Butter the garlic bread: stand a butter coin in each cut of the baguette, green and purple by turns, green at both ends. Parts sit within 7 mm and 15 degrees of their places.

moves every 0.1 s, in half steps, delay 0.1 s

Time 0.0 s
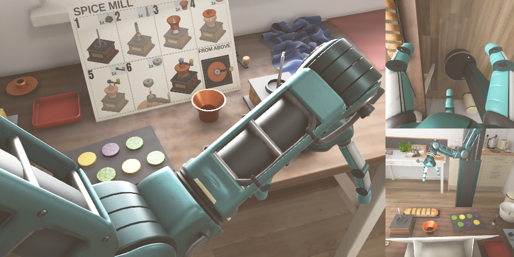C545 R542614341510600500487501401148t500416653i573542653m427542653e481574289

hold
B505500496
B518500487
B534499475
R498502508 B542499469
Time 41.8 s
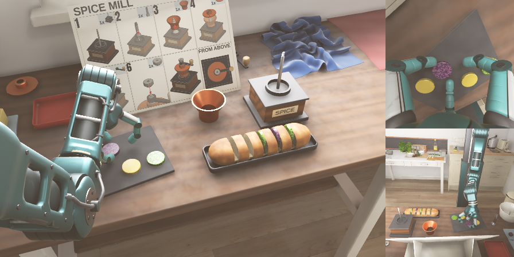C545 R449665403517598504570491430058t500462644i532519643m468518643e450608322

R500506500t500506493i496497494m504498494
R500506500m504498494
R500506500i496498497m504498497
R500504500
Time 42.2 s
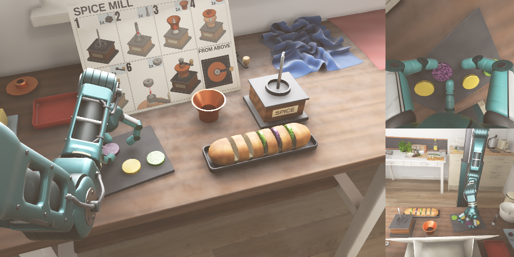C545 R449666403517598504570491430049t500467638i528516638m472516638e450608322

Rm501500500
Rt500503503i493496497m508495496
Rt500510500i487492492m515491491
Rt500513498i485491491m518489489
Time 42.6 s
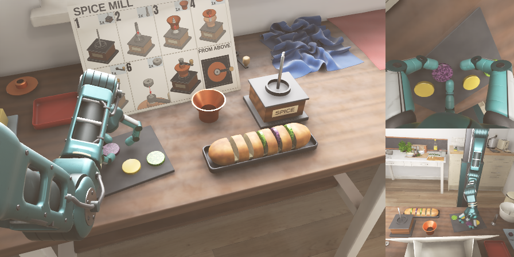C545 R449667403517598505570491430047t500467638i526515636m472516637e450608322

Rt500510496i493496496m514492492
R500498500t500508497i502501502m510494495
R502492500t500506498i508505506m507496497
R504476499502500498500t500504498i509505505m504497498
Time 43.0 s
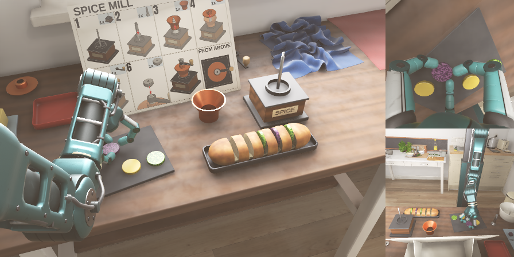C545 R449666403517598505571492430037t500466641i514508630m473515636e450609322

R508460499505500493500t500503498i507504503m502498499
R516450498512500486500t500502499i505503502m501499500
R526446496517500479500m501499500
R540446495521502473500t500503499i501500500m503498499
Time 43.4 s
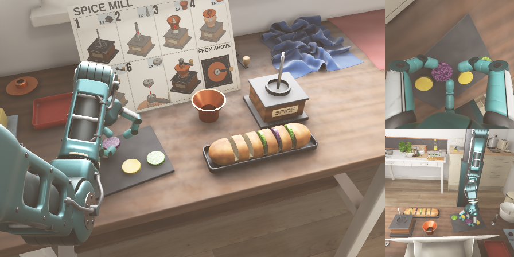C545 R451659403521597509570491429044t500466641i523513635m473515637e450609320

R552448495520502471500t500504498i499499499m503497498
R566454495522502469500t500505496i496498498m506495498
R574458496522504469500t500507493m506495498
R582462495520504467500t500507494i497498499m506495498
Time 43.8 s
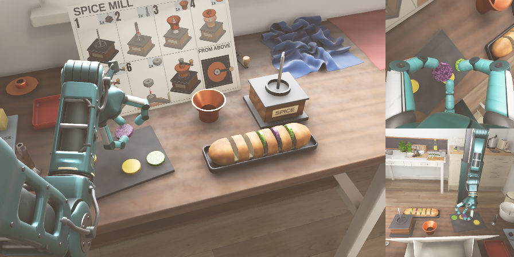C545 R461649402540589523567489427044t500467640i523513635m473516637e450612312

R590466494517506465500t500506496m506495498
R596472495515506464500t500506497i498499499m509494496
R600476496513506464500m509493496
R604480496510506466500m509493496
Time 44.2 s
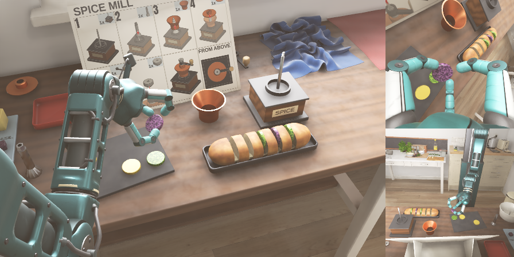C545 R480641402560574532561483423042t500467637i520512634m472516638e451614306

R608484495508506467500m509493495
R609490497504506467500
R605496498498506470500m509493495
R601502498494506473500m509494495
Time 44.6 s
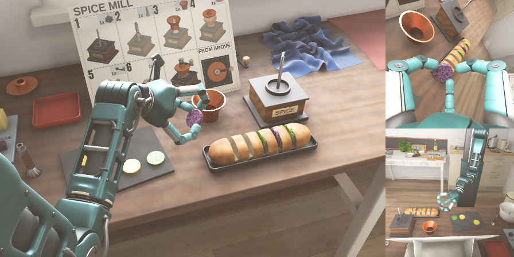C545 R502637401576556532553474419042t500467637i519511633m472516639e454614305

R595506499493504475500
R585512498491502479500m509494495
R571516500492502483500m509494495
R555520501492500487500m509494495
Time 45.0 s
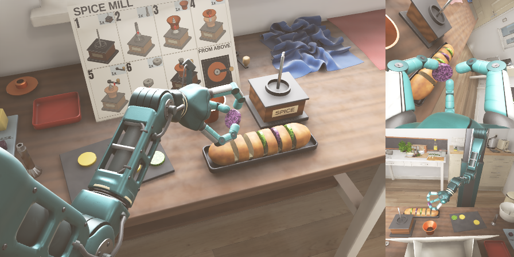C545 R522638401586543527545461420042t500467637i519511633m472516639e458613309

R538520501492500489500m509494495
R524522499i501500500m509494495
R512518500498500498500m509494495
R506514499m508493495
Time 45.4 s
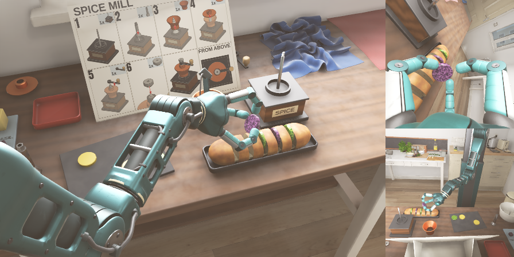C545 R531642401589537525541454421042t500467637i519511633m472516639e461612312

R502508500m509493495
Rm509493495
R500502500i499500500m509493495
Rm509493495
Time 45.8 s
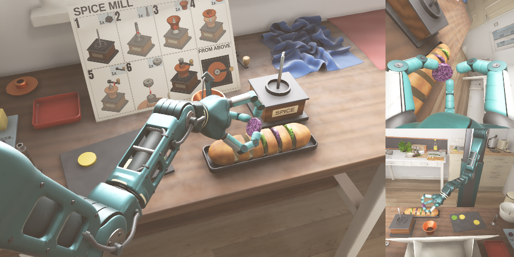C545 R532644401589538525542454422042t500467637i520511633m472516638e461611312

Rm509493494
Rm509493494
Rm509493495
Rm508493496
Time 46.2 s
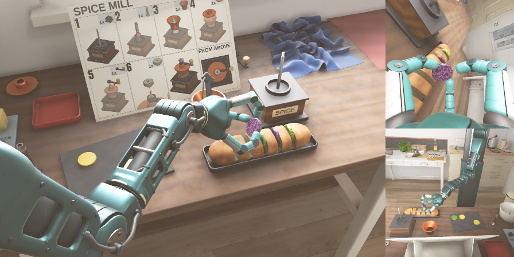C545 R532644401589538525542454422042t500467638i519511633m472516638e461611312

R498508500t500506498i501500501m508494496
R498518500m508494496
R498522500m508494496
R500518500m507494496
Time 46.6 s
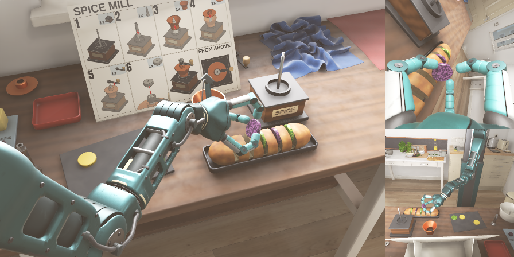C545 R532646401589538525542454422042t500467638i519511634m473516638e461611312

R498514500m507494496
R496510499m507494496
R492508499m507494496
R490506497m507494496
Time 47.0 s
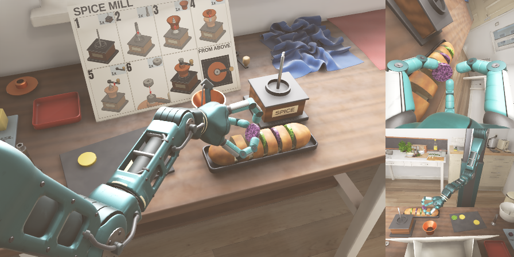C545 R532649401589538525542454422042t500467638i520511634m473516638e461611312

R489506495499500504500m507494496
R489506495497500510500t500505497m507494496
R494510499494500517500m507494496
R500514500493500523500m506494496
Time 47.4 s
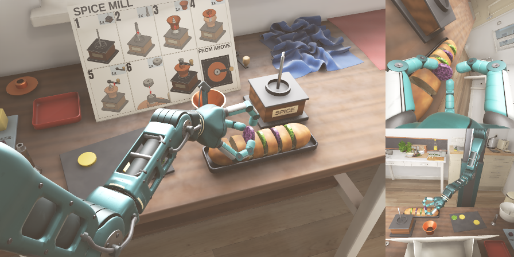C545 R529650400588541525543454422042t500467638i520511634m473516638e460612311

R504514501493500525500t500505498m506494496
R504514501493500525500i501501500m506494496
R503508504495500523500m506494496
R502506502495500519500t500504498m504495497
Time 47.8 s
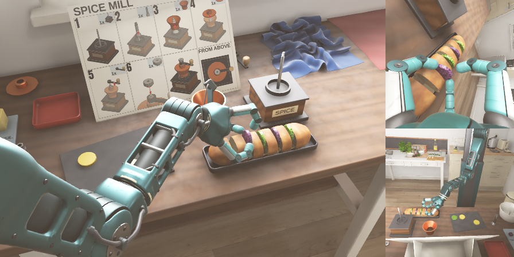C545 R529654400580556522550458424042t500466638i520511634m473516638e463610314

R502502500496500513500t500501499i499500500m501498499
Rt500500501m499500501
R500496500499500504500t500499502i501500500m499501503
R500492502499500504500t500497504i502501500m498501504
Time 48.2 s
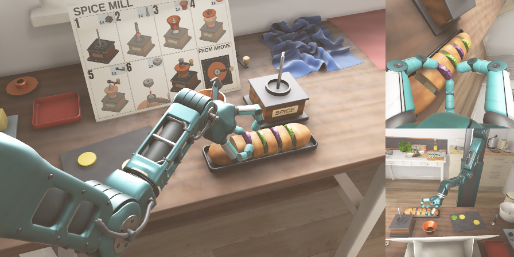C545 R530655400574564521554461425042t500466638i520512634m473516638e465609316

Rt500496505i507504502m496502507
R500498500500500502500t500497504i510506508m496502504
Rt500500501i510506508m498501501
Rt500500501i507504506m499501499
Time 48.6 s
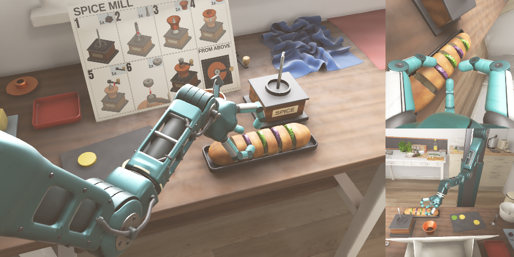C545 R530654400573565520555462426052t500462643i525515637m469518644e466609317

Rt500501499
R500492500i501501501
R498482500
R490468499500500502500t500499501
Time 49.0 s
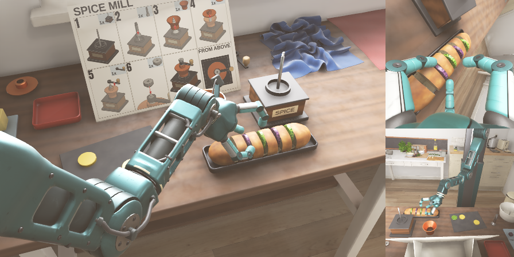C545 R530653400573565521555462426057t500463643i532518642m468519643e466609317

R473460498503500508500t500499501
R445458493504500516500
R418464493503500524500
R400476492500500530500
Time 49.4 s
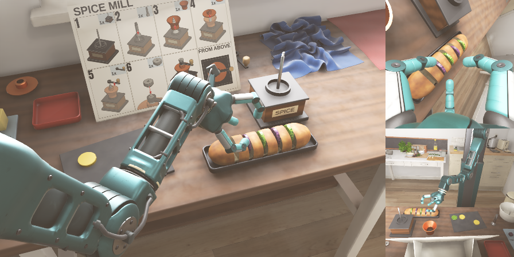C545 R524646400569569522557467425058t500462644i532519643m468519643e464610315

R392488493497498535500
R392502493491498538500
R398510494489498538500
R407516497485498538500
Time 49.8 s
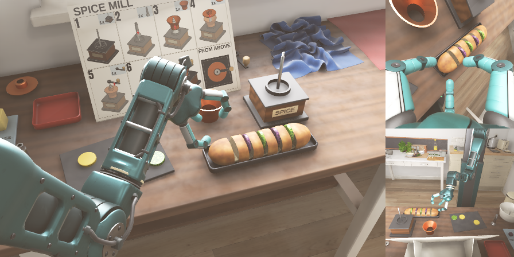C545 R502643398551583521564479426058t500462644i532519643m468519643e461611314

R415522498485498536500
R431528497484498532500
R445532497483500526500
R464530499487500520500
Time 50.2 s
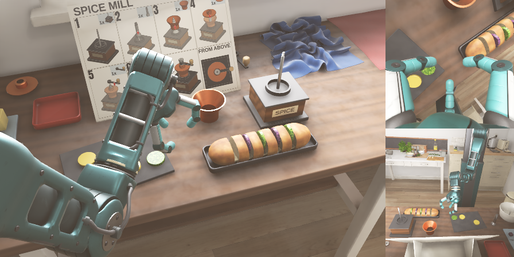C545 R484648397529595513569488429058t500462644i532519643m468519643e460610317

R474528500490500516500
R484526500493500511500
R492522501497500506500
R496516501
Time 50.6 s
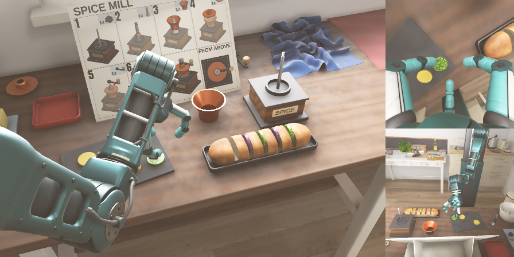C545 R478654396518598505570490429058t500462644i532519643m468519643e460609319

R498510500
hold
hold
hold
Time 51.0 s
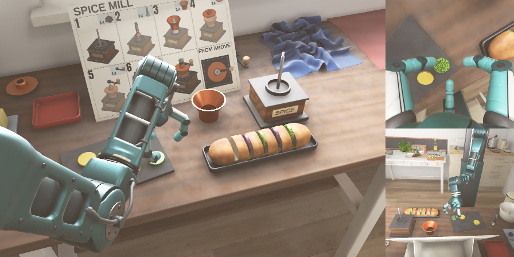C545 R477657397517598504570491429058t500462644i532519643m468519643e460609319

R499514496
R499530494
R499536494
R499530496
R500524498
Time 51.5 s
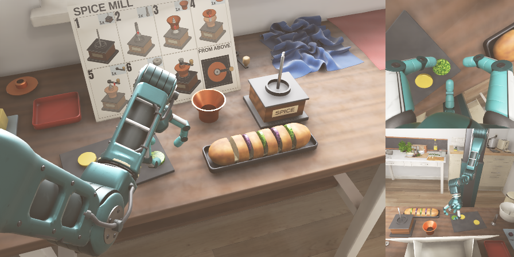C545 R477661396517598504570491429058t500462644i532519643m468519643e460609318

R500518498
R500514500
R498510500t500502497i497498496m502499496
R498506500t500506493i495497494m504498493
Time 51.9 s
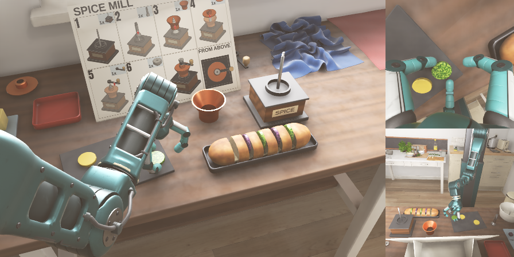C545 R477665395517598504570491429058t500462644i532519643m468519643e460610318

R500506500m504498494
R500506500t500503496i497498497m504498497
R500504500
R500502500t500501500
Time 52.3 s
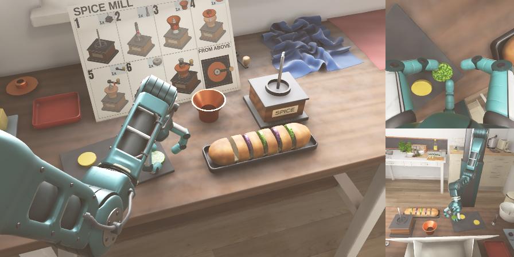C545 R477667395517598504570491429047t500468637i527516637m472516637e460610318

Rt500501502i496498498m503498498
Rt500507501i489494494m510494494
Rt500513498i484491490m517490490
Rt500511497i489494494m514492492
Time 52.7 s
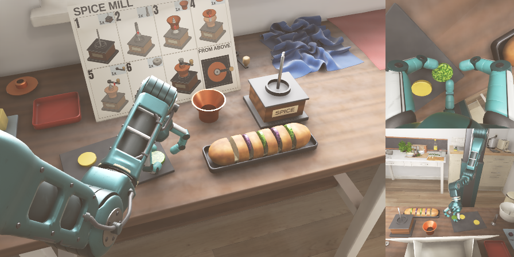C545 R477667395517598505570491429045t500467639i523513635m473516637e460610318

R500498500500500500500t500508497i498499499m511493494
R500490500t500506497i505503504m508495496
R502474500501500496500t500504498i508504505m505497498
R504460499505500491500t500503498i507504504m503498499
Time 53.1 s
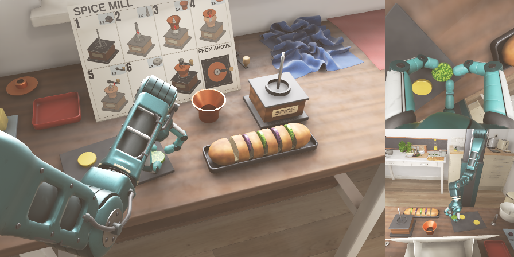C545 R477666395517598505570491429038t500467641i515509630m473516636e460610317

R510452499510500483500t500502499i506503503m502499500
R516446498513500474500m501499500
R526444498514502468500m502498499
R535444501515502464500t500503499i499500500m503498499
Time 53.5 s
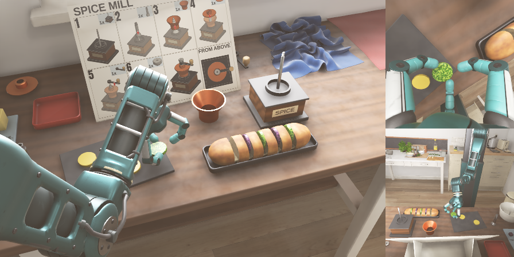C545 R479657395528596511569488429044t500467640i522513635m473516637e458611314

R545450502515502464500
R553456503513502462500t500505497i496498499m505496498
R559462502513502462500t500505495m505496498
R563466503511502460500t500507494i496498499m507495498
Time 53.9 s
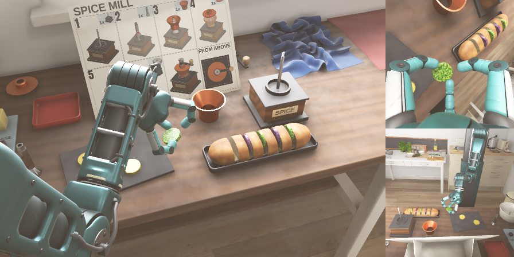C545 R489646396551584520564479426043t500467640i521512635m473516637e456612310

R569472503511502460500t500506495m507495497
R571480502509502460500i499500500m507495497
R573488502507502463500t500504498m507495497
R573492504507502463500i501501500
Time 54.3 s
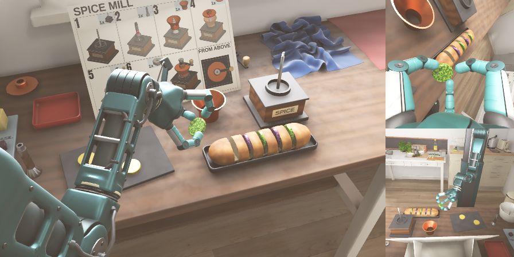C545 R503639397572565524556468423041t500468637i518510634m472516638e455613307

R567502505503502465500m506496497
R559510504502502469500t500503499i502501501m506496497
R547516504501500476500m506496497
R535520503502500482500t500504498
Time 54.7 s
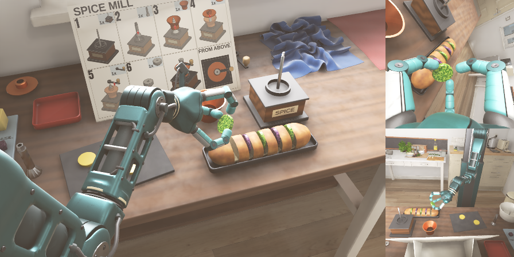C545 R517639398585546525545458422042t500468637i519511634m472516638e456613307

R522520501501500490500m507496497
R514518500i499500500
R506514499500500498500
R502510500
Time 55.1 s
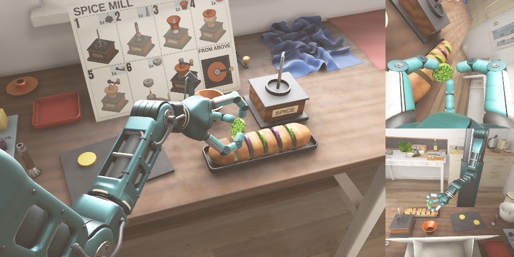C545 R523642398589538525541454421042t500467637i520512635m472516638e457613307

R500506500
hold
hold
R498514502500498500500t500504499i501500500m506496497
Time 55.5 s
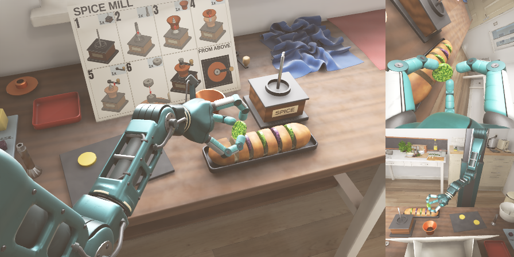C545 R523644398589537525541454421042t500467637i519511635m472516638e457613308

R498524502m506496497
R498526502m506496497
R498520502
R498516500
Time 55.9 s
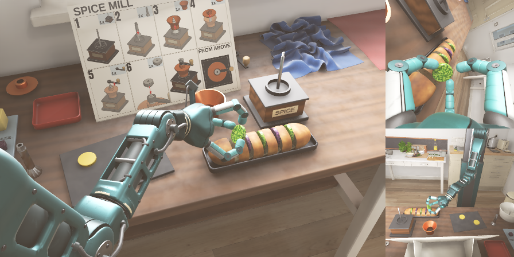C545 R523648399589537525542454422042t500467638i520512635m472516638e457613308

R496512499
R492506497t500504498m506496497
R489504495500500502500m506496497
R489504495499500506500m506496497
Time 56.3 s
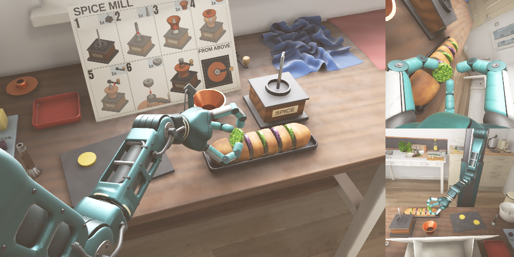C545 R522650398589537526542454422042t500467638i520512635m472516638e457613308

R490508497495500511500m506496497
R494512499494500517500
R500514500493500523500
R504514501493500525500
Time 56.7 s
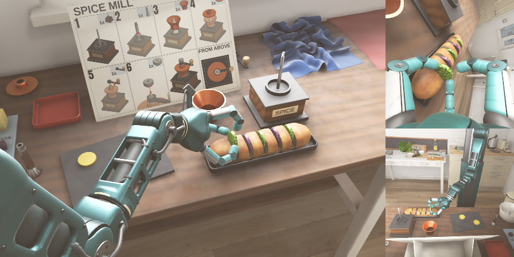C545 R520652398585546524546456423042t500467638i520512635m472516638e457613308

R504512501493500525500
R504510501495500523500
R502506502495500519500t500503499m504497498
R500504500496500513500t500501500m501499500
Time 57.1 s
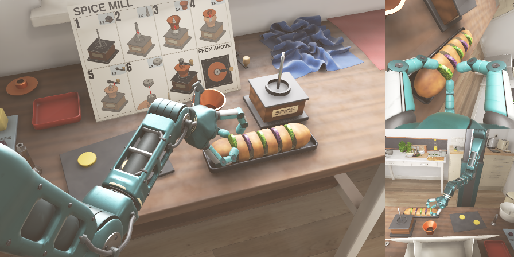C545 R521655398576561522553461425042t500467638i520512635m472516638e460612311

R500502500t500500501m499500501
R500498500499500504500t500499501i501501500m498501502
R500496500499500504500t500498503i502501500m498501504
Rt500497503i503502500m497502505
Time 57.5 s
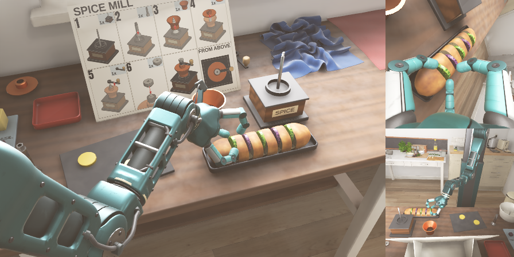C545 R521655398573565521555462426044t500466639i520512635m472516639e461611312

Rt500496506i506504502m496503507
Rt500499502i510506508m495503506
Rt500499501m495503505
R500500500t500499500m496502503
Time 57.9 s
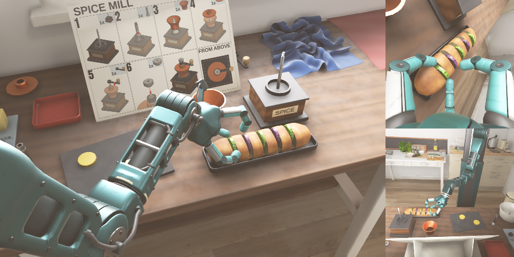C545 R521655398573565521555462426056t500463644i528516640m467519646e461611313

R500498500t500499500m499501501
R500490500t500501499i501501501m501500499
R500482500500500502500t500501499m502499497
R502468498503500504500m503498496
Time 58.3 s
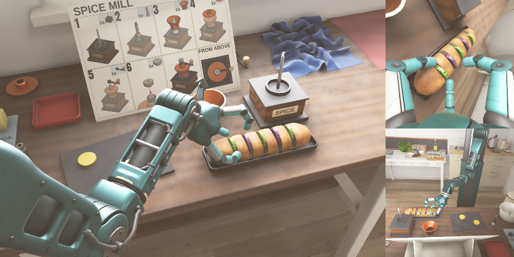C545 R521653398573565521555462426059t500463643i532518643m465520647e461611313

R503454495505500505500t500497503i504502505m499501501
R505440489512498511500t500491509i508505509m493504507
R506432483516496516500t500487509i511506508m490506507
R507428479519494520500
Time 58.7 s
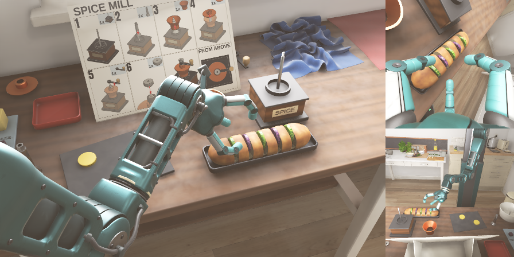C545 R521643397568568526558470424070t500457649i538522650m462522650e462611312

R509428479519494520500
R507434481519496518500
R508442483516496516500
R504454485510498513500
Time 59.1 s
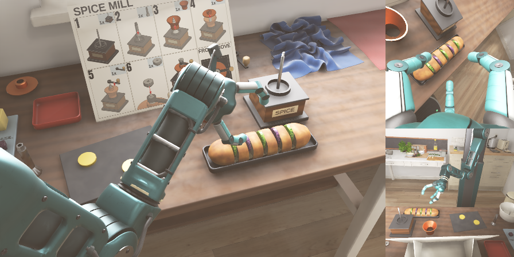C545 R522630393558573537564488424083t500450652i543525652m457525652e465612309

R505464489507498507500
R503474494
R501484496
R500492500
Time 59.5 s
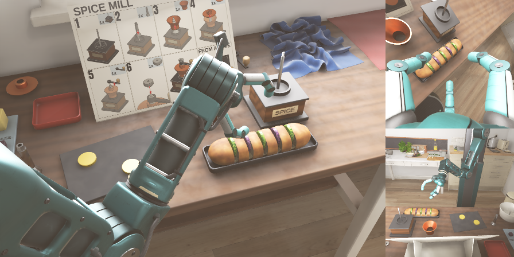C545 R523623391554573542566495425083t500450652i543525652m457525652e467611308

hold
hold
hold
hold
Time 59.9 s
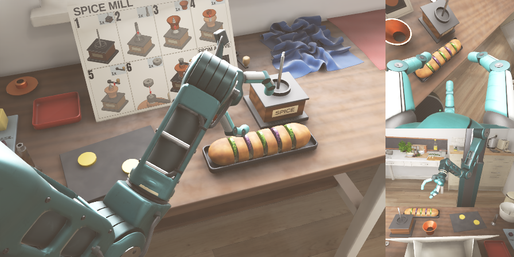C545 R523622391554573541565495424083t500450652i543525652m457525652e467611309

hold
hold
hold
hold
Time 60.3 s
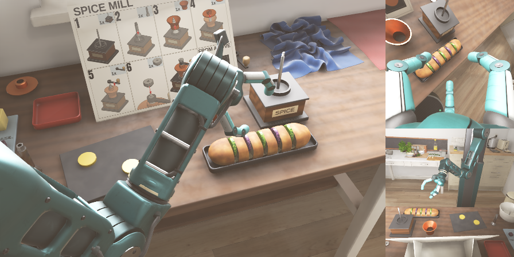C545 R523622391554573541565495424083t500450652i543525652m457525652e467611309

hold
hold
hold
hold
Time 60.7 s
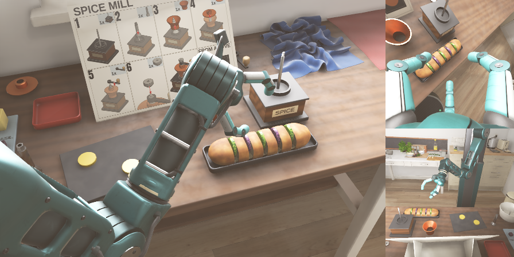C545 R523622391554573541565495424083t500450652i543525652m457525652e467611309

done
